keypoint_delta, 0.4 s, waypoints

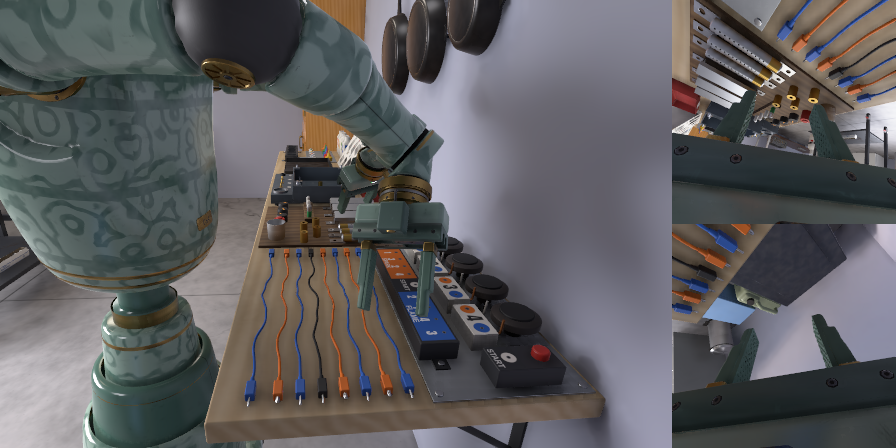R 73 238 382, -14 78 -61, 89 -17 -42, 60. L 50 248 818, -19 80 57, -87 14 -48, 60. Base. Camera 1214, 1 34 94, 100 -3 0

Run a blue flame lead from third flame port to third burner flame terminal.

R504554542525461437542481497 L503544503509461561527475516 B500500500
